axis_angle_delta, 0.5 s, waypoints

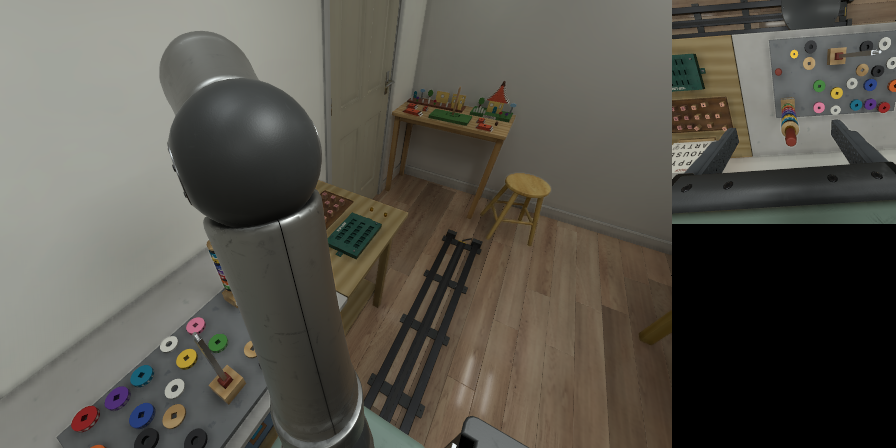R 435 -229 490, 0 0 -100, 0 100 0, 110. Base. Head -58 42. Camera -24 78 832, 39 -64 -66, -85 -52 0

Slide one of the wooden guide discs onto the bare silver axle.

position: 0.0 0.0 0.0; rotation: -0.69 0.69 0.21 0.1
base: 0.1 0.9 -1.9
